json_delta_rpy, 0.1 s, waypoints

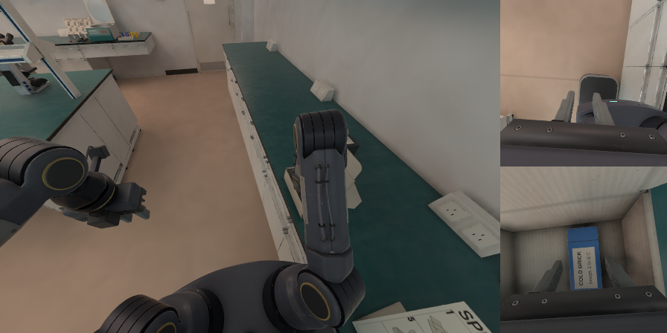R 416 -387 40, 6 -41 -91, -100 1 -7, 72. L 280 218 359, 17 -1 -99, 0 -100 1, 30. Base. Camera 50 -15 740, 65 -13 -75, -20 -98 0

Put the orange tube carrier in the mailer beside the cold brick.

{"right": {"position": {"x": -0.7, "y": 0.1, "z": 54.6}, "rotation": {"roll": -0.2, "pitch": -0.1, "yaw": 0.0}}, "left": {"position": {"x": -1.3, "y": 0.6, "z": 0.3}, "rotation": {"roll": 0.0, "pitch": -0.1, "yaw": 0.0}}, "base": {"forward": 0.6, "left": -0.2, "turn_left": 0.0}}
